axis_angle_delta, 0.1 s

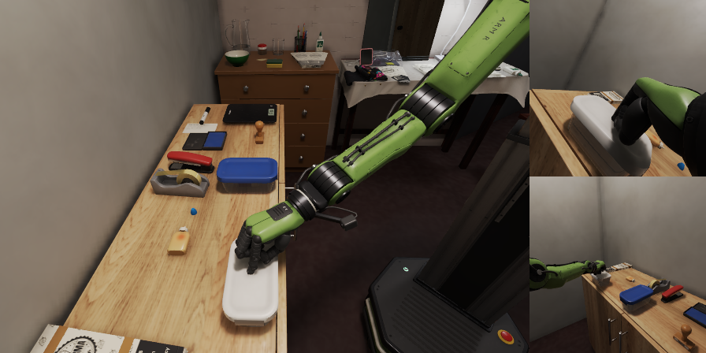R 635 -333 874, 54 -4 -84, 81 -23 53, 0, tips 21 44 81, 18 46 124, 6 43 74, -10 40 66. Camera 795 -101 1327, -51 -58 -64, -74 67 -3

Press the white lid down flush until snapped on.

position: 0.0 -0.5 0.4; rotation: 0.03 0.91 -0.41 3.2; thumb: 0.0 0.0 -0.1; index: 0.0 0.1 0.0; middle: 0.0 0.0 0.0; ring: 0.0 0.0 0.0
